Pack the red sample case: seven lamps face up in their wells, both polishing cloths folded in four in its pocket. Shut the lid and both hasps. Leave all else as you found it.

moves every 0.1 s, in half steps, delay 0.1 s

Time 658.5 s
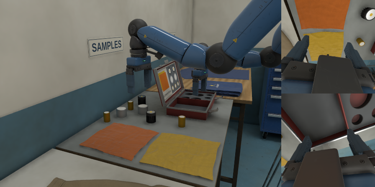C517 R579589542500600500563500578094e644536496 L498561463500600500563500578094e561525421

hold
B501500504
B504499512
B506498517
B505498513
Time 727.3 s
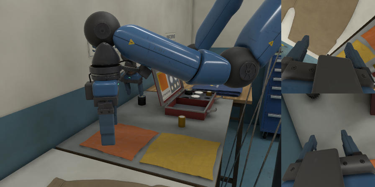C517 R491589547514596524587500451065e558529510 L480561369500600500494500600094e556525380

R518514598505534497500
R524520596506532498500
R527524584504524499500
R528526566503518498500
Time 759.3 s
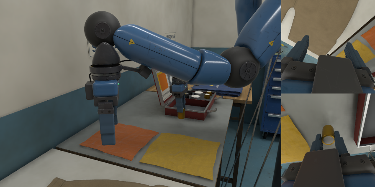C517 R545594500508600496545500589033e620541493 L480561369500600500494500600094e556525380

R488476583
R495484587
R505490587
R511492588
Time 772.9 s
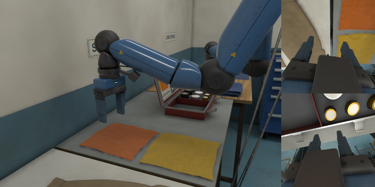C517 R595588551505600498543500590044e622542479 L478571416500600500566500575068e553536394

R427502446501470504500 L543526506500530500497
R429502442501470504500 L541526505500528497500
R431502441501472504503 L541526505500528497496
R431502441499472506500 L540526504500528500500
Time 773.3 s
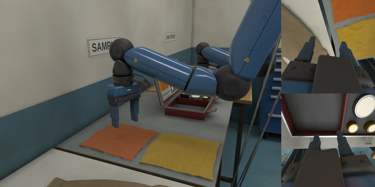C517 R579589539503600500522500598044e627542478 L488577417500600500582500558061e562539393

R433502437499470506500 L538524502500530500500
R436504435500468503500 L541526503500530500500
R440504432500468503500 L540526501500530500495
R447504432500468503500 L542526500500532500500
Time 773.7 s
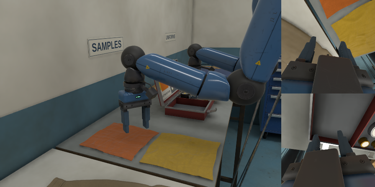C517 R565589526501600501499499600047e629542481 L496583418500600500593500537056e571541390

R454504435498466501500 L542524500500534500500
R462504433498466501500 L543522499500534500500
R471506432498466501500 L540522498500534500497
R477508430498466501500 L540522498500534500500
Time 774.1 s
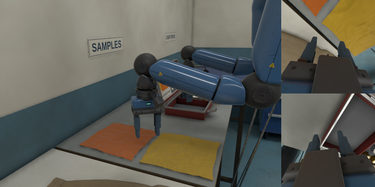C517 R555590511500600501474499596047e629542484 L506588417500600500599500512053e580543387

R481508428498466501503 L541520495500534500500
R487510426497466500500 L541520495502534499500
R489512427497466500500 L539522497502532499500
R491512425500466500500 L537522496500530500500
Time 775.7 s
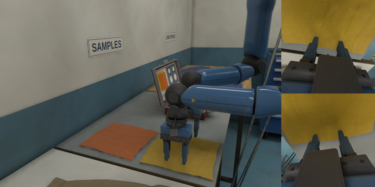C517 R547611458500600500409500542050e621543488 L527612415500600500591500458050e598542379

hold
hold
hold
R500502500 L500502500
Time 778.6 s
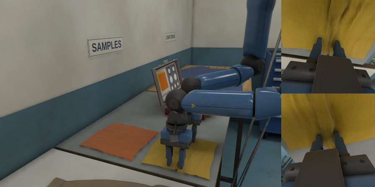C517 R547616458500600500409500542028e620543488 L527616415500600500591500458028e597542379

R500504500500500500494 L502504499500500500494
L502506499
hold
hold
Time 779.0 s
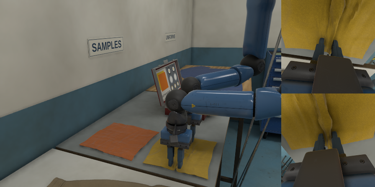C517 R547616458500600500409500542022e620543488 L527616415500600500591500458022e597542379

R500504500500500500494 L500506500499500498494
hold
hold
L502504499
R498506501500500500495 L502506499500500500495
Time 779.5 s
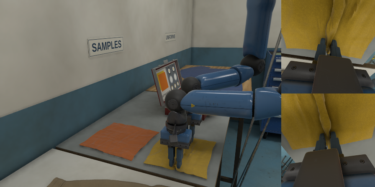C517 R547616458500600500409500542016e620543488 L527616415500600500591500458016e597542379

hold
R500504500500500500497 L502506499500500500497
hold
R500504500500500500495 L502506499502500499495
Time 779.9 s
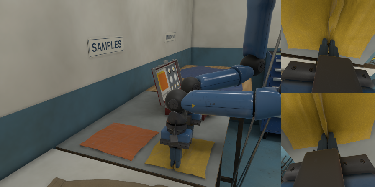C517 R547616458500600500409500542006e620543488 L527616415499600500591500458007e597542379

hold
L502506499499500498500
hold
hold
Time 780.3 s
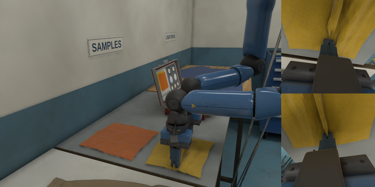C517 R547616458500600500409500542002e620543488 L527616415500600500591500458003e597542379

hold
R501498502 L502498499
R501490502 L502492499
R501478502 L503480500
R504468502 L504468502
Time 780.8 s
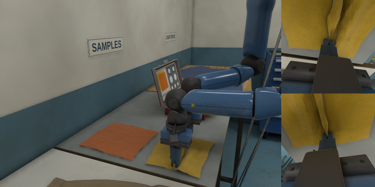C517 R547614459500600500409500542002e621543488 L527614415500600500591500458003e597542379

R508464504499502498500 L507462503
R508462504 L508462504
R509462506 L509462506
R510462507 L509464506
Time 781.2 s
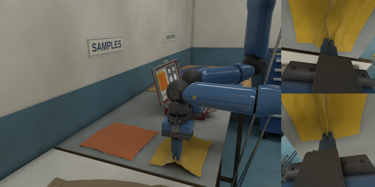C517 R549606459500600499409500542002e623543489 L528606416500600500591500458003e599542378

R511464509 L512464506
R514466510 L514464510
R515466511 L515466511
R515466511 L517466510
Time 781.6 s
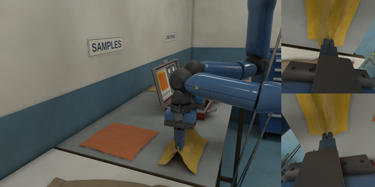C517 R551598461500600499409501542002e626543490 L531598418500600500591500458003e600542376

R517466510 L517466510
R517466510 L517466510
R517470510 L516470508
R516476508 L513476508
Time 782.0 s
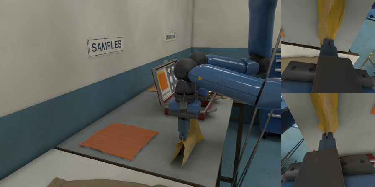C517 R555590463500600499409500543002e630542491 L535590420500600500591500458003e601541375

R509484506 L511484505
R505490504 L507490503
R504494502
hold
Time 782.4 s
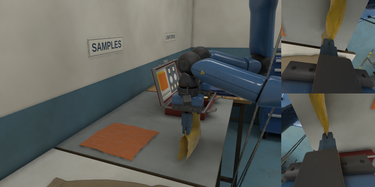C517 R557587465500600499409501542002e631542492 L537587421500600500591500458003e601541374

hold
hold
hold
hold
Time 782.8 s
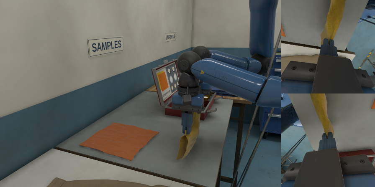C517 R557587465500600499409501542002e631542492 L537587421500600500591500458003e601541374

hold
hold
hold
hold
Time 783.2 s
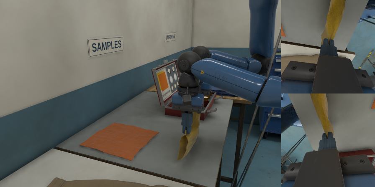C517 R557587465500600499409501542002e631542492 L537587421500600500591500458003e601541374

R497504502 L497502502
R492510503503498500500 L493508505
R489516505 L487516506
R484522509 L484520509500502500500
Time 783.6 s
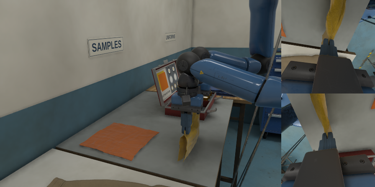C517 R556589465500600500409500542002e630542491 L536589421500600500591500458003e599542375

R480522509499500498500 L479520512499502498500
R478522511498500497500 L476520512498500497500
R476520512497500495500 L475520510497500495500
R476520512497500492500 L476520512497500492500
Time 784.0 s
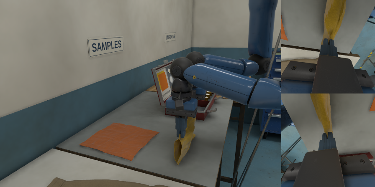C517 R552594467502600499409502542002e626543489 L531593424502600499591497458003e594542379

R476520512497500492500 L476520512497500492500
R476518512496500491500 L476520512497500492500
R476518512496500491500 L478518511496500491500
R476518512496500491500 L476518512494500492500
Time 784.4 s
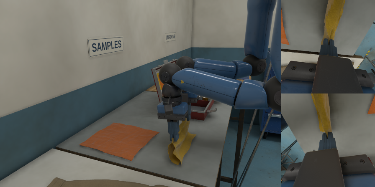C517 R546598470509600496410510542002e619543487 L526598427509600496590491458003e586543385

R476518512496500491500 L476518512494500492500
R476518512496500491500 L476518512496500491500
R476518512496500491500 L475516510496500491500
R476518512496500491500 L475516510496500491500
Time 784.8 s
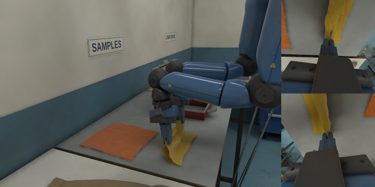C517 R541602473516598492411518541002e610542486 L521602429516598492589483458003e577542391

R476518512496500491500 L476518512496500491500
R476518512496500491500 L476518512495500489500
R476518512496500491500 L476518512495500489500
R478518511496500491500 L476518512496500491500
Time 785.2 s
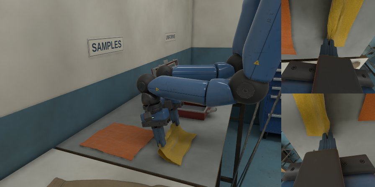C517 R536607475523597489412526540002e600541486 L515606432523596488587474459003e567540397

R478518511496500491500 L478518511494500492500
R478518511496500491500 L478518511494500492500
R478516511494500492500 L481518511497500492500
R481514508495500493500 L483514510498500494500
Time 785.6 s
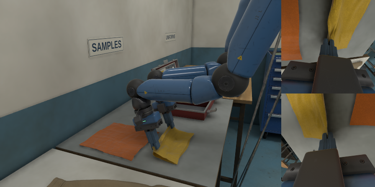C517 R531611478530594485414534539002e590538487 L511611434530594484585466460003e558536403

R489510505499500496500 L487508506497500495500
R493504505500500497500 L492504503498500497500
R498502501499500498500
hold
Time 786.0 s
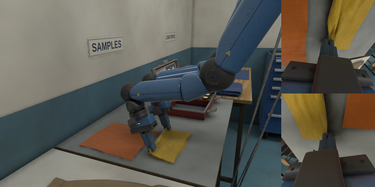C517 R528613479533593484415537539002e586537488 L508613436533593483584463461003e553534405

hold
R500498500
R500498500500500500516 L500500500500500500515
R500500500
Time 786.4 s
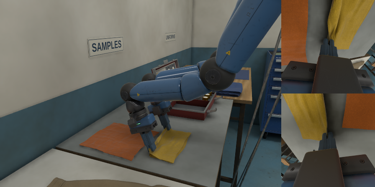C517 R529613479533593484415537538002e586537488 L508613436533593483584463461003e554534405

hold
hold
hold
hold
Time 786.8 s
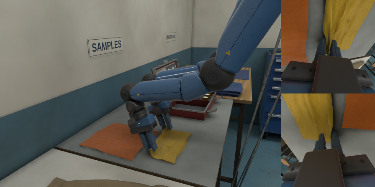C517 R529613479533593484415537538018e586537488 L508613436533593483584463461018e554534405

R498498501500500500507 L500500500500500500508
R495496503 L494498502
R491492504500502500503 L489494505500500500503
R485488506 L483488507
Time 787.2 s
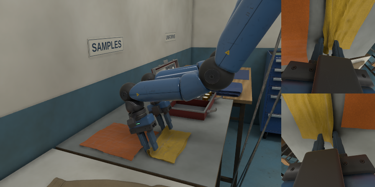C517 R527612480533593483416537539028e585536488 L507612436533593483584463461029e552533406

R480484509500500503500 L478484511501500502500
R476478512502500506500 L476478512503500505500
R475474513505500507506 L476476512503500508506
R478472511504500509500 L478472511504500509500
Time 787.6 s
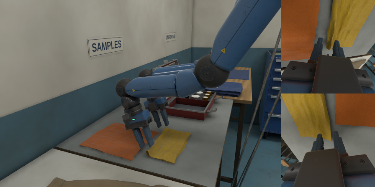C517 R522608482530594485415534540034e583536489 L502608439530594485585466460035e550532407

R480470509506500513505 L480470509506500513505
R484468509508500514500 L485468506508500514500
R487466506508500514505 L487466506508500514505
R492466506508500514500 L489466505508500514500
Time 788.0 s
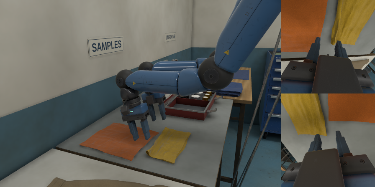C517 R519601484520597490412523541044e586537488 L498601441520597490588477459045e554534405

R492466503508500514504 L495466503506500515504
R496470501508500514500 L497468502505500514500
R497474502505500511500 L497474502505500511500
R498480501503500508500 L497482502505500507500
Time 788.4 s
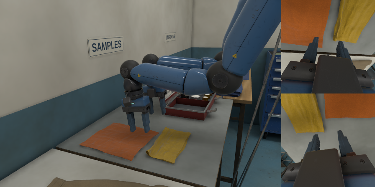C517 R517594485510599495410511542048e591539487 L497594441510599495590489458049e559537402

R498486501502500506500 L498488501503500505500
R498494501
hold
hold
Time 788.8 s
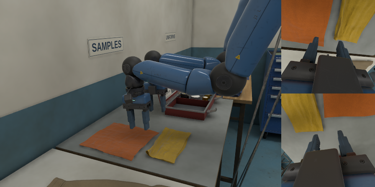C517 R517592485508600496410509542048e592539487 L497592441508600496590491458049e560537401

hold
R499502498500494500500 L503500498500498500500
R497502495500488503500 L508500497501494502500
R494504492498482504500 L514500495503492500500
R494506487496476505500 L520500493503490500500
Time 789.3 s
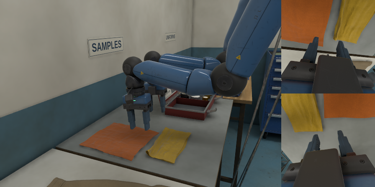C517 R516593484507600496407508536048e592539487 L498593441508600497591492460049e562538400

R492506486496470505500 L523500494504488502500
R492506486496468508500 L524502495504486502500
R492506486495468506500 L524502495504484502500
R494508485495470506500 L525502494504484502500
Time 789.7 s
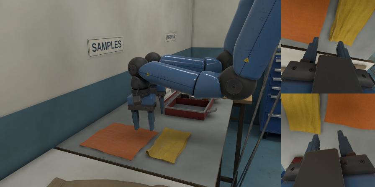C517 R515594481503600494401504514048e592539487 L503593440506600501595494469049e567540397

R493508483495470506500 L527504496504484502500
R496510483495468503500 L527504496504482502500
R496508483494468502500 L527506496504480502500
R496508481494468502500 L528506498504478502500
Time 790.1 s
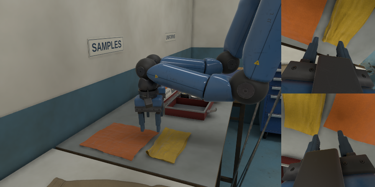C517 R513596478502600490401501490048e592539486 L508594438504600504598497482049e574542393

R496510481496468501500 L529506499504476502500
R498510480496468498500 L530506501505474504500
R499510478496468498500 L531508502505474504500
R501510477494468499500 L531510502504472502500
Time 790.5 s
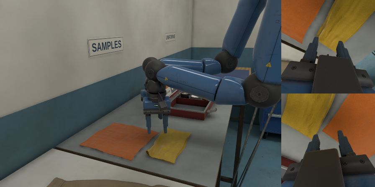C517 R512598473505599488406501466048e589538485 L515595438501600508600499501049e581543388

R503510476494470499500 L531510502506470501500
R504510475496470498500 L530508504506468501500
R505510477499470498500 L529508506504468502500
R507510478499474498500 L529510509504468502500
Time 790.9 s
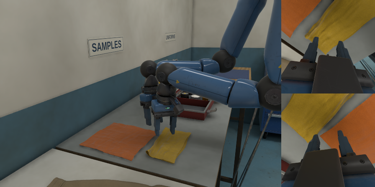C517 R513601468510599486417500444048e586537484 L521597439497599512597500525049e588543384

R507510478496476498500 L527510510506468501500
R508510480496478498500 L527510510506468501500
R507508483499480498500 L527512510504468502500
R508510484499482498500 L525514511504468502500
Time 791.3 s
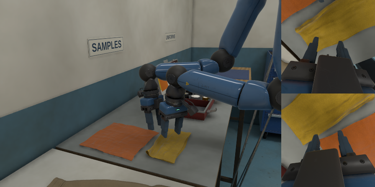C517 R514603463514598486428500430048e585536482 L528600441493599514588500548049e592543380

R510510486499482498500 L524512513504468502500
R510510486499482498500 L523514511504468502500
R510512486498482497500 L518514512502468503500
R511514487498482497500 L516516513502468503500
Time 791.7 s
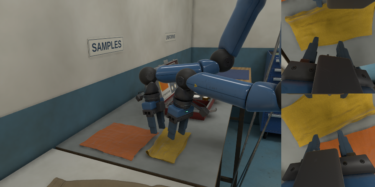C517 R516606460517598488439500421048e584536481 L533603444487598514573500568049e594542376

R511514487499484498500 L512520514502468503500
R511516487499484498500 L508524514504470502500
R511516487499484498500 L502524513502472503500
R510514490499488498500 L498522511502476503500
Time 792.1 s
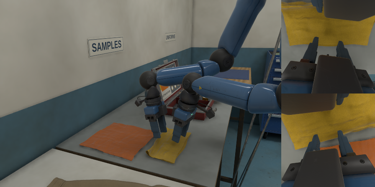C517 R519609457520597489450501413048e583535480 L535608447482598512555500584049e593542376

R508510494499492498500 L497518510502484503500
R505506497499494498500 L497512507501490502500
hold
hold
